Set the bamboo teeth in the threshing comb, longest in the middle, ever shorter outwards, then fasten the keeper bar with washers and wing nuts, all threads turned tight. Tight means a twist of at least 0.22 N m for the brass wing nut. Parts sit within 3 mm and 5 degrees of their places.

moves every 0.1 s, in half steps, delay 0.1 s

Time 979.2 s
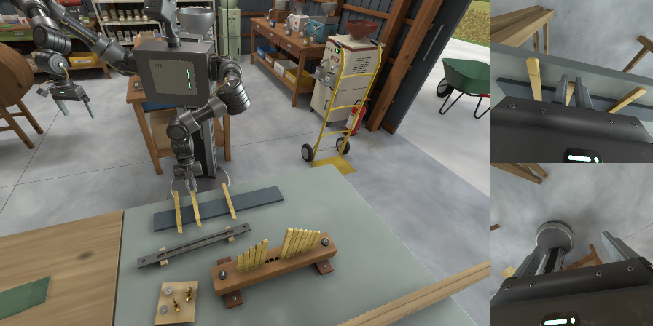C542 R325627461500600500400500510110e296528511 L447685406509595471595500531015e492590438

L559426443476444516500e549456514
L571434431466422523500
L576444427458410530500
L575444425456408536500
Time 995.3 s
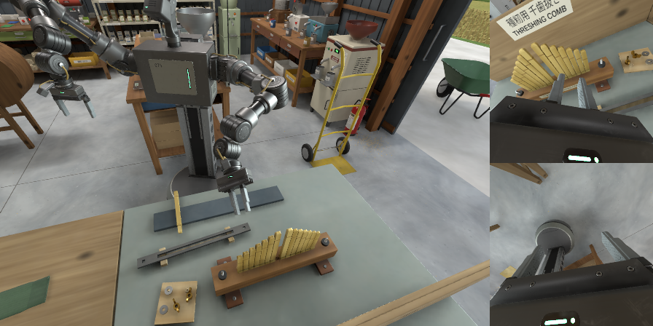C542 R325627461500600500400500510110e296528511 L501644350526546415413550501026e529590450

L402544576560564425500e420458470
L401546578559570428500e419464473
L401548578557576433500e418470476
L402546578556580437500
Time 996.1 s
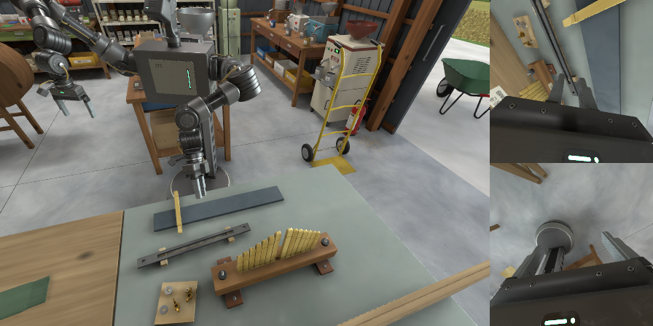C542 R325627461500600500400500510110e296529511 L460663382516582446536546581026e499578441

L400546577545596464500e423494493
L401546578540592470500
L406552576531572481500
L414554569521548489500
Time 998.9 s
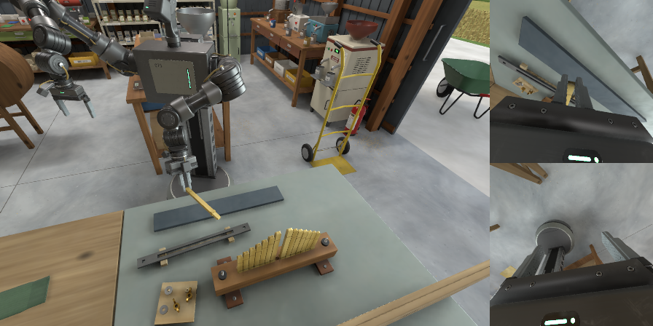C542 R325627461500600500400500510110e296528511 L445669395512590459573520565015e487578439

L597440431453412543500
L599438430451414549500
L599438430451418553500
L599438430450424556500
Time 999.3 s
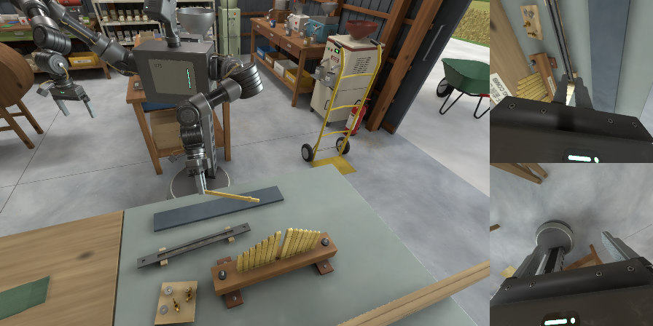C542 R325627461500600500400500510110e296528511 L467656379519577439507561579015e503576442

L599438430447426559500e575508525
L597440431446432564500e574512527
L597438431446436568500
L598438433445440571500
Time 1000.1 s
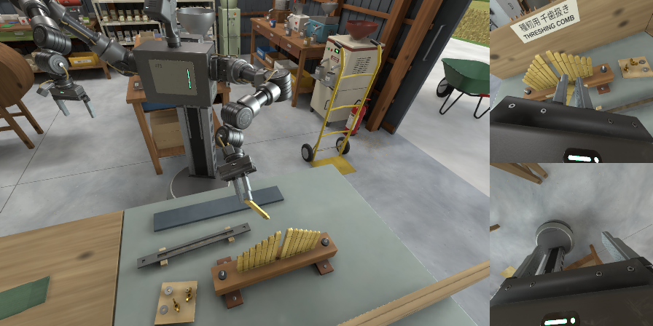C542 R325627461500600500400500510110e296528511 L506632352527543414409540491015e533584453

L595438432457474557500e530518520
L584448430472486536500
L568462430485494517500
L540486446
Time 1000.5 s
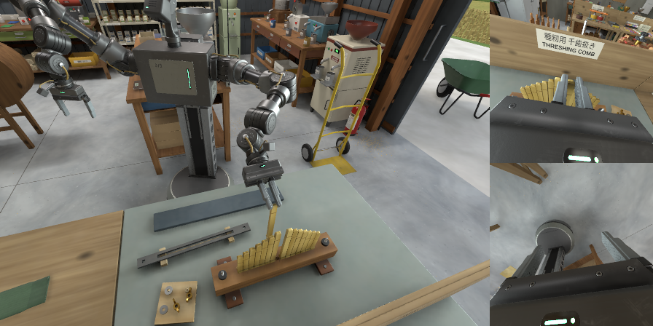C542 R325627461500600500400500510110e296528511 L523622340529531409405504470015e539588457

L515510468
L501520487500502500500
L498516494
L497508499
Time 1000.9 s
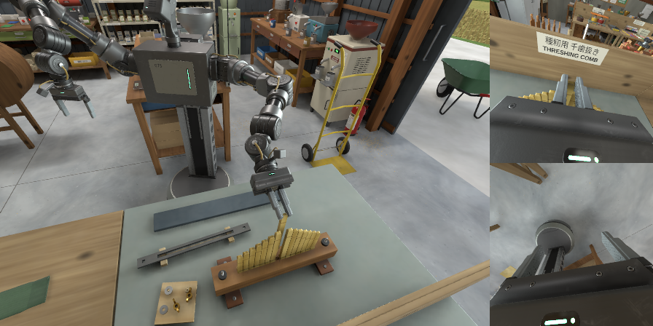C542 R325627461500600500400500510110e296528511 L529622332529529409405501470015e535590454

hold
hold
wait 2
L500498500
L502494495
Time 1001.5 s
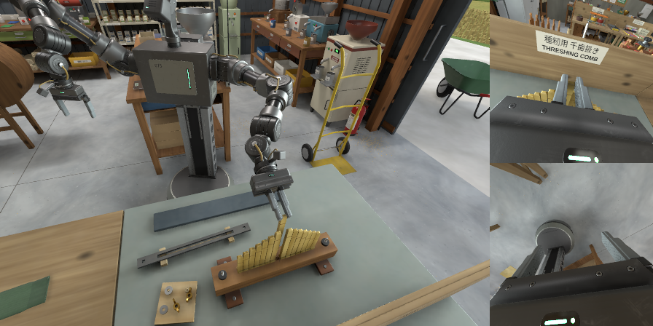C542 R325627461500600500400500510110e296528511 L528623332529530409405501470015e535591454

L503492492
L504494490
L504498490
L504500490
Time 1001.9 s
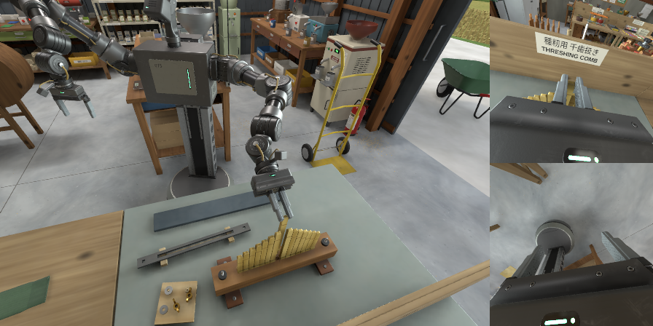C542 R325627461500600500400500510110e296528511 L529622331529530409405501470015e534591453

L504500490
L502502490
L501504493
L501508497
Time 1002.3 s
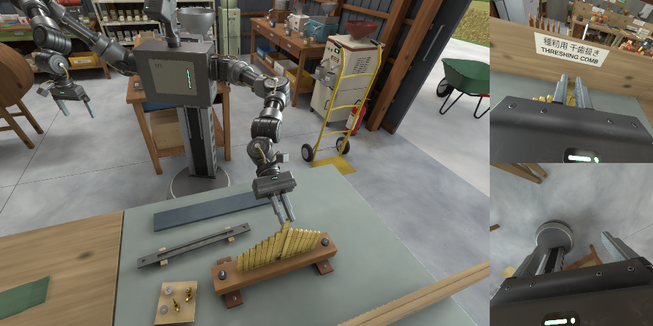C542 R325627461500600500400500510110e296528511 L530622329529530409405501470015e532591452

L502510499
L500512500
L500512500
L500512500
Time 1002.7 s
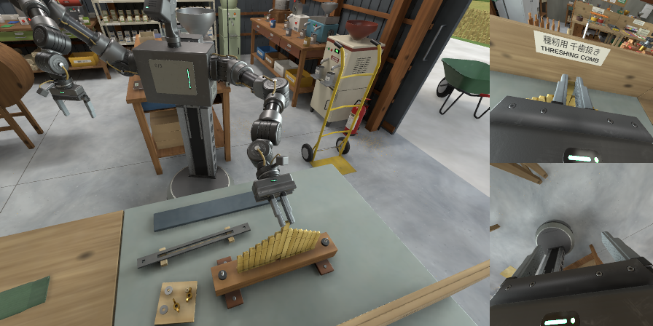C542 R325627461500600500400500510110e296528511 L530624328529530409405501470015e532592452

L500512500
L498512501
L498510501
L500510500
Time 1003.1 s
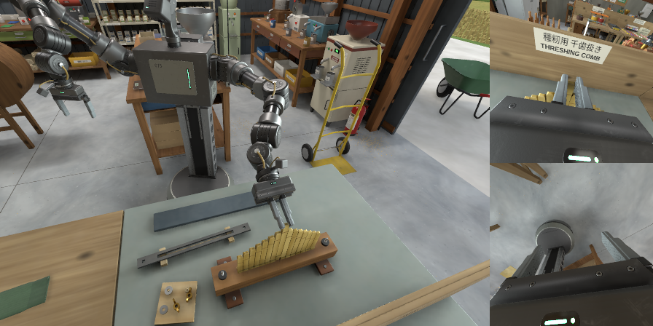C542 R325627461500600500400500510110e296528511 L530627328529530409405501470015e532594451

L500512500e497498497
L500514500e497500497
L500512500
L501512502
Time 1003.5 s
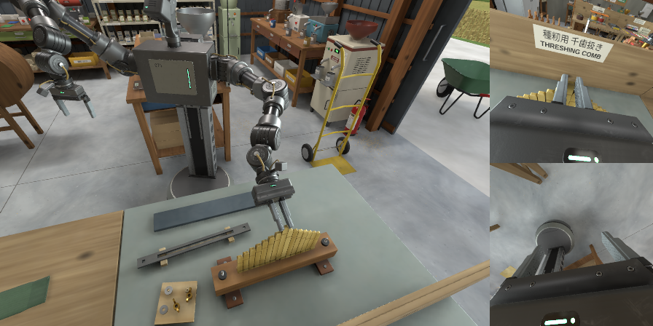C542 R325627461500600500400500510110e296528511 L530629328529530409405501470015e531594451

L500510500
L500510500
L498506501
hold
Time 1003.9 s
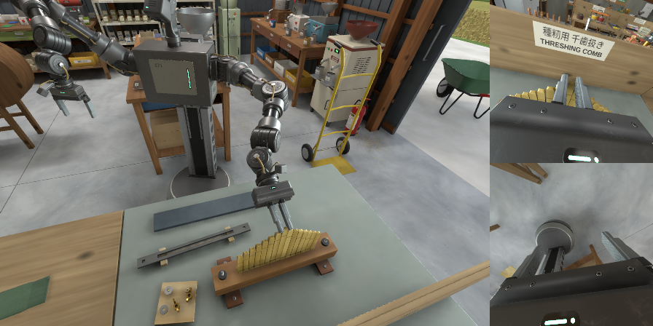C542 R325627461500600500400500510110e296528511 L530631328529530409405501470015e531596451

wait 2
L500498500500500500511
hold
L500500500
hold
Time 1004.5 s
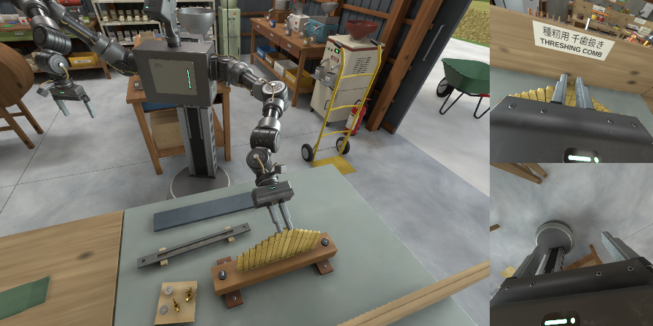C542 R325627461500600500400500510110e296528511 L530631328529530409405501470024e531596451

hold
hold
L498498505
L492496518
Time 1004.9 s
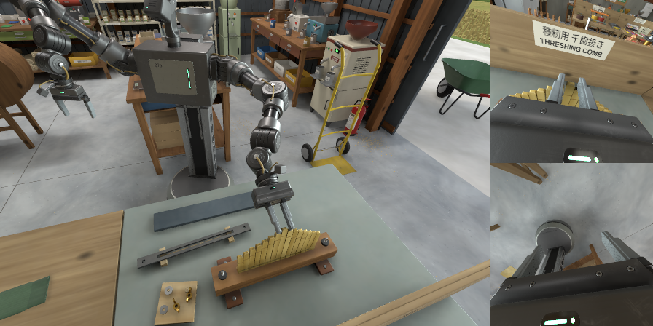C542 R325627461500600500400500510110e296528511 L530631328529530409405501470026e531596451

L478496535502502499526
L451502553506504498500
L420508564512508493500e519480514
L397514565524516486500e499472498
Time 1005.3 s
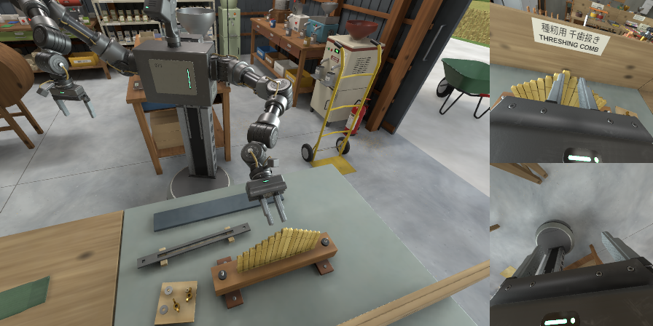C542 R325627461500600500400500510110e296528511 L525631334528531409404502471027e536594454

L383518562536526478500e482468488
L376522561547534472500e464462481
L376522561549540471500e452456474
L377522562549546471500
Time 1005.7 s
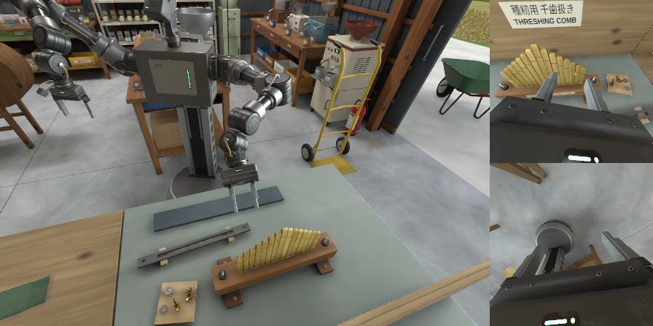C542 R325627461500600500400500510110e296528511 L501635348518549415403523493052e533589453

L375522565549550473500
L375522563548552475500
L373522564545556477500e433464474
L373524564542560480500e432466477
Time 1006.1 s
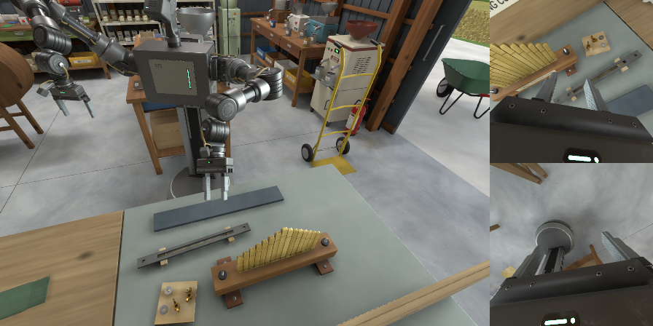C542 R325627461500600500400500510110e296528511 L476639360502572431413535534052e523581448

L375522563539560484500
L375522565537562489500
L375522565536566492500
L375522563533566495500
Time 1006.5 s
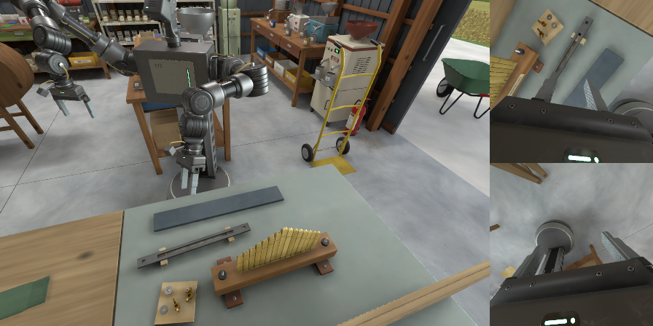C542 R325627461500600500400500510110e296528511 L452644373486588454440529574052e510576444

L375522563530566498500
L375522563528568504500e416502485
L377522564525568507500
L378520562522564510500
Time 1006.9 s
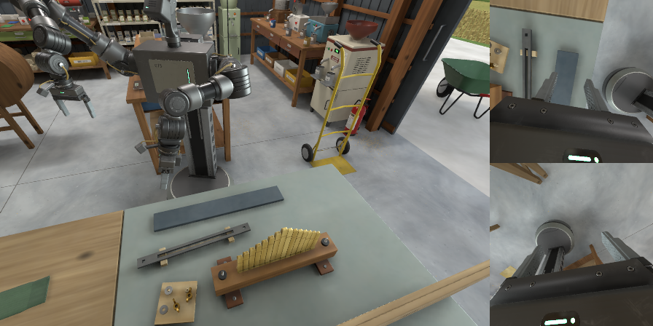C542 R325627461500600500400500510110e296528511 L427648386472594483481512597052e494577440

L380520561518556512500
L389518557514542512500
L408516549508526508500
L434512534504514505500
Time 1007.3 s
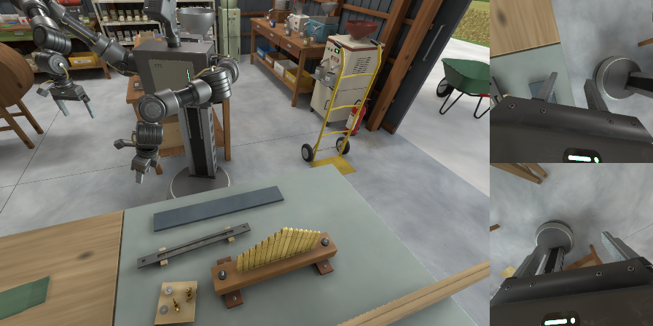C542 R325627461500600500400500510110e296528511 L404652397463593505515501599052e476580439

L461506521
L484502509
hold
hold
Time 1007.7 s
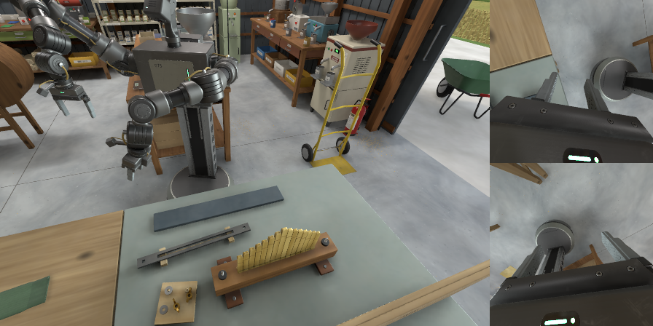C542 R325627461500600500400500510110e296528511 L397653401462592508519500598052e469581439

hold
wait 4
R497498499
R489496500497502499500
R480492500
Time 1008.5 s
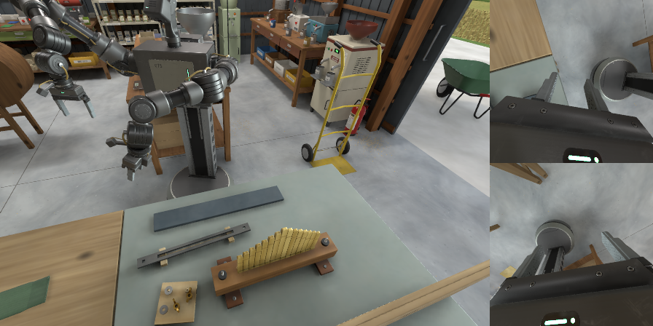C542 R325627461500600500400500510110e296528511 L397653401462592507519500598052e469582439

R470488502495504498500 L501500502
R461486501492506497500e479500539
R454484504490508498500e476502547
R446484505490508496500e472506553
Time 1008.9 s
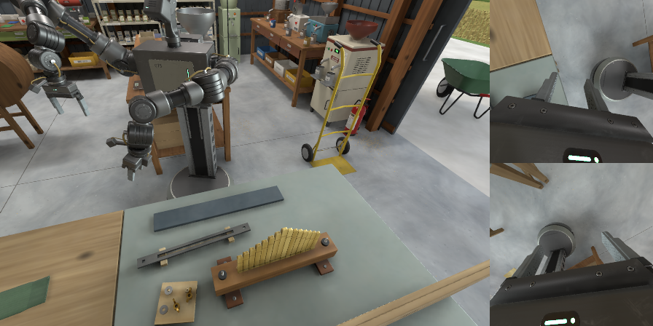C542 R318625461502600496401503513110e292529517 L397653401462592507519500598052e469582439

R438484508489508494500e465512560 L500500500
R434486513488508492500e461518568
R431488516486508493500e458526572
R430494519485508491500e455536575
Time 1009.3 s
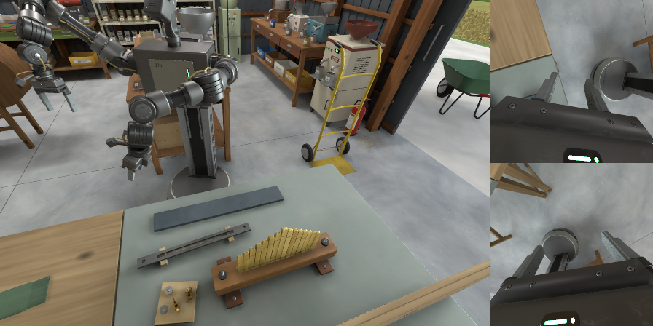C542 R306622463506599488402508518110e286531528 L397653401462592507519500598052e469581439

R431500522486506488500e454544576
R433508526486504488500e454554576
R436518524486504486500e453564574
R445528523485502485500e452574568
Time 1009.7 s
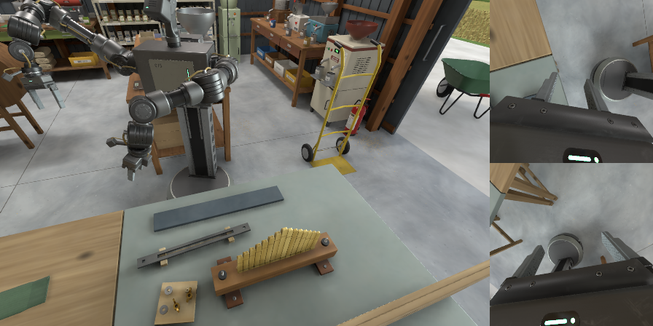C542 R293622468513596477404518520110e276540544 L397653401462592507519500598052e469582439

R455538521486498482500
R466548517486494482500
R478558509486490482500e458600539
R492564501486488482500e459610526
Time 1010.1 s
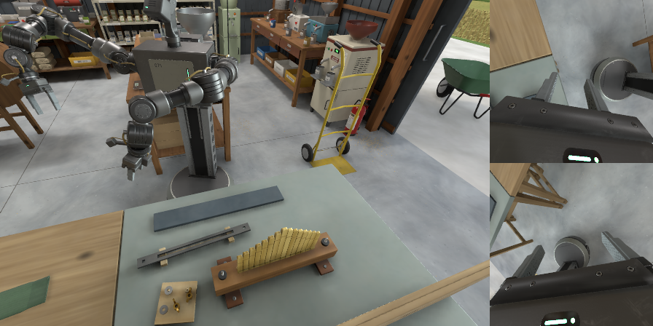C542 R284630472526591468407532516110e267556556 L397653401462592507519500598052e469582439

R508568492486482482500e464612507
R523570482486478482500e468608492
R538572471485472485500e474606474
R551568461486468486500e478600457
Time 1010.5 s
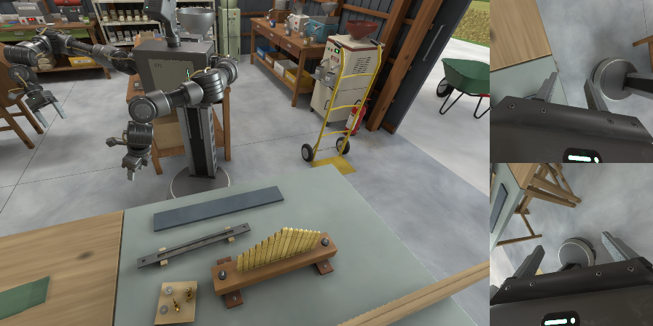C542 R286644469542583464411545500110e260577558 L397653401462592507519500598052e469582439

R564562456485466489500e484594442
R572554450484462492500
R577544446483458496500
R581538449484456498500e503552408 Le501500502
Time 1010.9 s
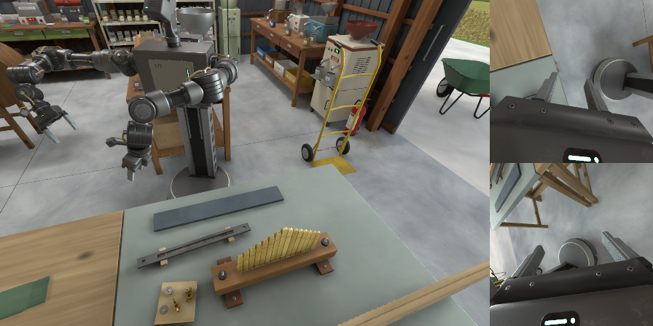C542 R299656460556576467417549473110e257596548 L397653401462592507519500598052e469581439

R584528447484454502500e507536404
R580520447483454507500e511514398
R577516451485454511500e520508396
R568508454484456513500e523494404
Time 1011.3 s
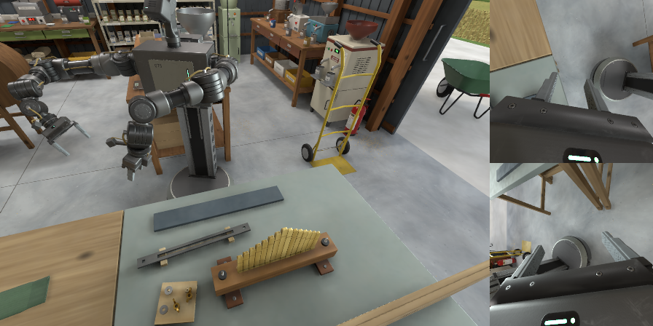C542 R315661450563574478430543443110e258604529 L397653401462592507519500598052e469581439

R559504460485456515500e523480406
R549500462484456520500e530464412
R540494466485458521500e528458417
R530490468485462521500e533454430
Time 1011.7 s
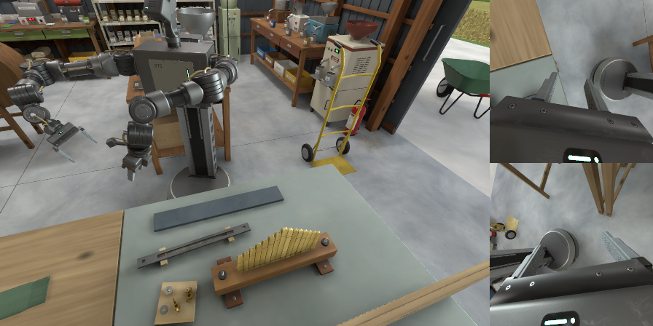C542 R326662442559580489447529420110e263601510 L397653401462592507519500598052e469582439

R523488471488466522500e532448437
R513486473488468524500e533446443
R504484474488472524500e534448451
R499482477490474522500e529448462
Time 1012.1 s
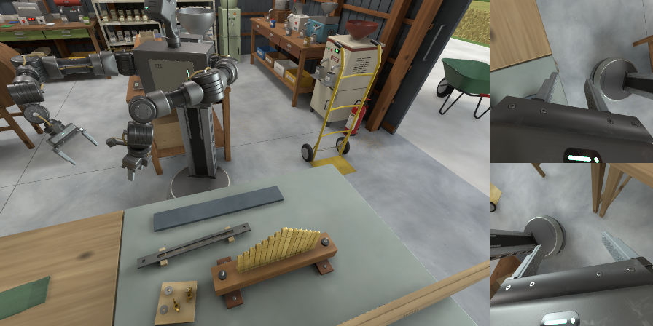C542 R330660436548588495464514408110e269591497 L397653401462592507519500598052e469582439

R495482478491478521500e528448469
R492482482492480518500e528452473
R491484484492484518500e524460479
R491484489494488516500e520466485
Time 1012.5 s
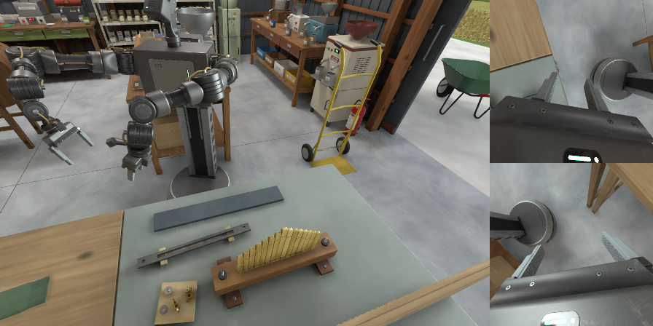C542 R328656432537593496477505403110e275581490 L397653401462592507519500598052e469581439

R492486490496490512500e515472489
R493490494497492508500e512480493
R496494495e506488498
hold
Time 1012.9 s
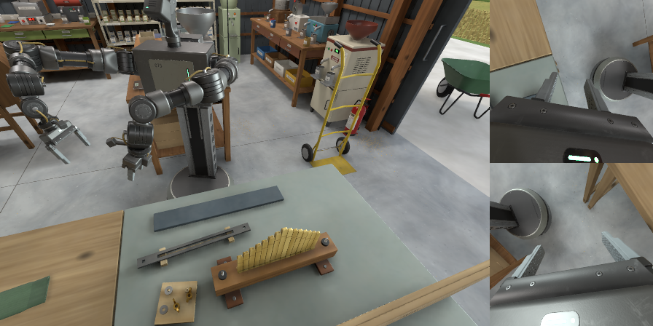C542 R327654430530595495484500401110e278575488 L397653401462592507519500598052e469581439

hold
hold
B500500503
B500500514
B500500532
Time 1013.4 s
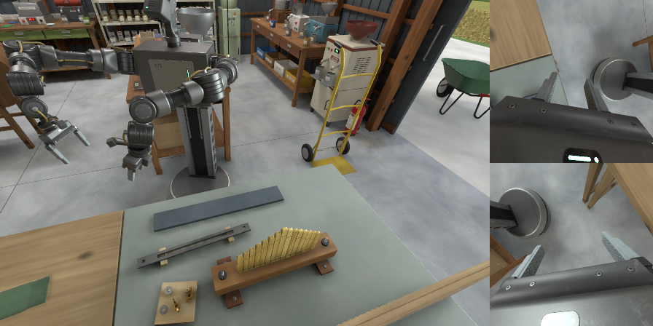C542 R327654429530595495484500401110e279575487 L398653401462592507518500598052e470581439

R506498498 L506500500 B500500550
R507498497501498502500 B500500560
L508500499 B500500563
B500500558
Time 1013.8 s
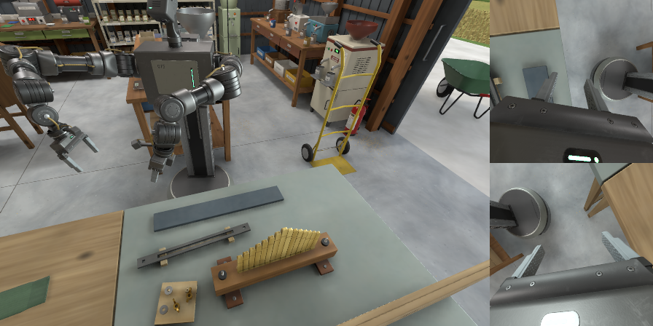C542 R348654417530595500500500400110e289575470 L422654400461592501503500600052e485581447

B500500547
B500500530
B501500513
R496500502500502500500 L494500500 B508500507
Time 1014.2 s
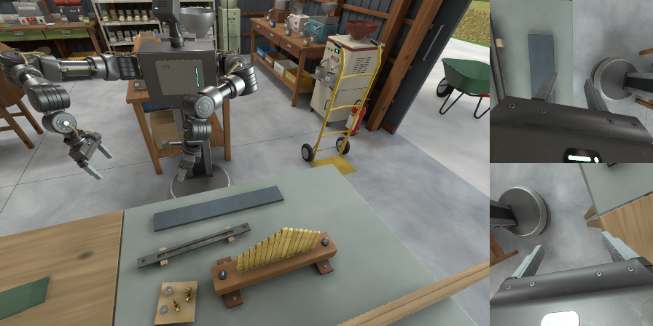C542 R365654409529596504512500401110e303574452 L441653401461592497491500600052e500581457

B521500514
B534501526
L509506490 B546501535
R510504492 B555502541
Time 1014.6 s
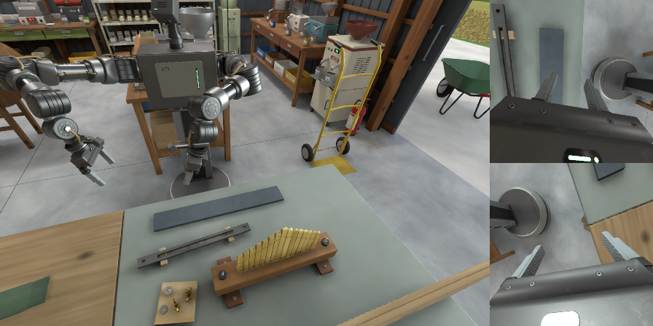C542 R374653397529595505517500401110e309574439 L450653393462592494485500599052e505581453

B560502544
R502500499 B561503546
B559502544
L503500501 B554502540
